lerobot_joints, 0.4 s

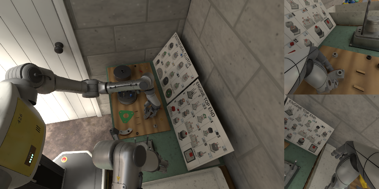R joints 78 53 -53 118 -118 96 -105, 554 -97 344, 0 0 -100, 100 0 0, 104, tips 9 -10 133, 25 112 135, 7 113 135, -11 113 131. L joints 24 27 -3 87 60 -90 -16, 613 289 29, -34 -23 -91, -77 63 13, 11, tips 15 -31 134, 17 -69 135, 7 -47 77, -11 -43 68. Torso joints 767. Base. Camera 511 -262 1041, 6 57 -82, 100 -7 2
{"right_j1.pos": 78.4, "right_j2.pos": 52.9, "right_j3.pos": -53.4, "right_j4.pos": 117.9, "right_j5.pos": -118.4, "right_j6.pos": 96.0, "right_j7.pos": -104.8, "right_grip.pos": 100, "right_thumb_x.pos": 8.8, "right_thumb_y.pos": -10.0, "right_thumb_z.pos": 133.1, "right_index_x.pos": 24.9, "right_index_y.pos": 112.2, "right_index_z.pos": 134.9, "right_middle_x.pos": 6.5, "right_middle_y.pos": 112.7, "right_middle_z.pos": 135.3, "right_ring_x.pos": -11.4, "right_ring_y.pos": 113.1, "right_ring_z.pos": 131.4, "left_j1.pos": 24.3, "left_j2.pos": 26.7, "left_j3.pos": -3.1, "left_j4.pos": 86.6, "left_j5.pos": 60.3, "left_j6.pos": -89.6, "left_j7.pos": -16.4, "left_grip.pos": 11, "left_thumb_x.pos": 15.4, "left_thumb_y.pos": -30.9, "left_thumb_z.pos": 133.7, "left_index_x.pos": 17.0, "left_index_y.pos": -69.1, "left_index_z.pos": 134.9, "left_middle_x.pos": 6.6, "left_middle_y.pos": -46.9, "left_middle_z.pos": 76.9, "left_ring_x.pos": -11.1, "left_ring_y.pos": -43.3, "left_ring_z.pos": 68.4, "t1.pos": 766.7, "forward.pos": 0.0, "left.pos": 0.0, "turn_left.pos": 0.0}

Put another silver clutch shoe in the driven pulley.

{"right_j1.pos": 78.4, "right_j2.pos": 52.9, "right_j3.pos": -53.4, "right_j4.pos": 118.0, "right_j5.pos": -118.4, "right_j6.pos": 96.0, "right_j7.pos": -104.7, "right_grip.pos": 100, "right_thumb_x.pos": 8.8, "right_thumb_y.pos": -9.9, "right_thumb_z.pos": 133.1, "right_index_x.pos": 24.9, "right_index_y.pos": 112.2, "right_index_z.pos": 134.9, "right_middle_x.pos": 6.5, "right_middle_y.pos": 112.7, "right_middle_z.pos": 135.4, "right_ring_x.pos": -11.4, "right_ring_y.pos": 113.0, "right_ring_z.pos": 131.4, "left_j1.pos": 25.2, "left_j2.pos": 27.7, "left_j3.pos": -2.5, "left_j4.pos": 89.5, "left_j5.pos": 61.7, "left_j6.pos": -92.6, "left_j7.pos": -14.3, "left_grip.pos": 0, "left_thumb_x.pos": 18.2, "left_thumb_y.pos": -58.2, "left_thumb_z.pos": 123.9, "left_index_x.pos": 21.0, "left_index_y.pos": -43.1, "left_index_z.pos": 125.0, "left_middle_x.pos": 6.6, "left_middle_y.pos": -47.0, "left_middle_z.pos": 72.8, "left_ring_x.pos": -11.1, "left_ring_y.pos": -44.3, "left_ring_z.pos": 63.4, "t1.pos": 766.9, "forward.pos": 0.0, "left.pos": 0.0, "turn_left.pos": 0.0}
